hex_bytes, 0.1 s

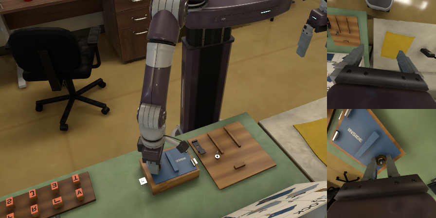R -40 755 527, 0 100 1, -19 1 -98, 29. L 454 494 763, 0 100 0, 95 0 30, 94. Base. Camera 818, -1 70 72, 100 2 0

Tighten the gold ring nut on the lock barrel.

8008008008077FEACBFE3800800800800800800000800800800
